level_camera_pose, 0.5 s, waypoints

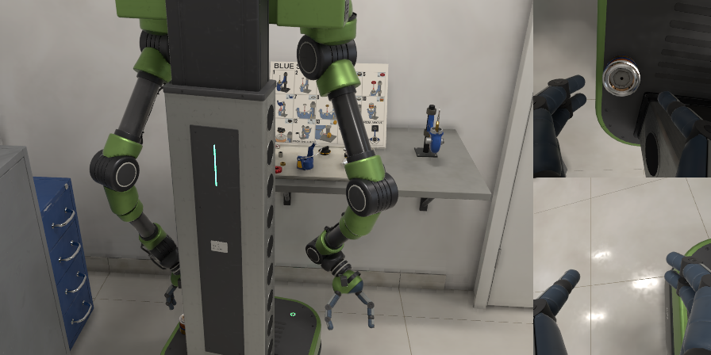R 239 1109 1259, 2 71 -70, -98 14 11, 100, tips 0 -59 145, 12 58 147, -12 58 147. L -264 1209 1460, 0 100 0, 97 0 -23, 84, tips 0 52 146, 12 -50 147, -12 -50 147. Base. Camera 1567, 0 45 89, 100 0 0
R560777565502571430402514511100t500500500i500500500m500500500 L434802615500600500597500477084t500500500i500500500m500500500 B500500500

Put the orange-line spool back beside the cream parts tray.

Ri500500499m500500499 L434811615500600500597500477073t500494500i500505500m500505500
